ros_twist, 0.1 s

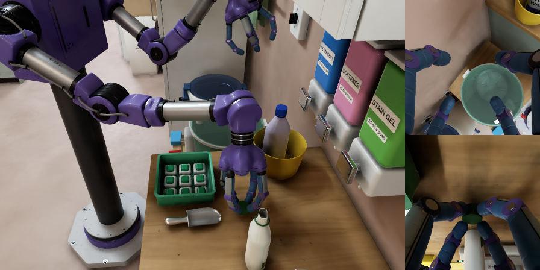R 805 -366 943, 14 -35 -93, 90 -34 27, 28, tips 0 -24 179, 23 0 179, -1 24 178, -25 0 179. L 735 170 1197, 50 -6 -87, 15 -98 16, 100, tips 0 60 179, 59 0 179, 0 -59 179, -59 0 179. Camera 858 -929 1622, -23 75 -62, 96 28 -1

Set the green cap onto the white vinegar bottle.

right_twist: {linear: {x: 0.029, y: -0.029, z: 0.163}, angular: {x: 0.03, y: 0.05, z: 0.31}}
right_gripper: {position: 0.013}
right_thumb: {thumb_x: 0.000, thumb_y: 0.000, thumb_z: 0.000}
right_index: {index_x: 0.000, index_y: 0.000, index_z: 0.000}
right_middle: {middle_x: 0.000, middle_y: 0.000, middle_z: 0.000}
right_ring: {ring_x: 0.000, ring_y: 0.000, ring_z: 0.000}
left_twist: {linear: {x: 0.000, y: 0.000, z: 0.000}, angular: {x: 0.00, y: 0.00, z: 0.00}}
left_gripper: {position: 0.099}
left_thumb: {thumb_x: 0.000, thumb_y: 0.000, thumb_z: 0.000}
left_index: {index_x: 0.000, index_y: 0.000, index_z: 0.000}
left_middle: {middle_x: 0.000, middle_y: 0.000, middle_z: 0.000}
left_ring: {ring_x: 0.000, ring_y: 0.000, ring_z: 0.000}
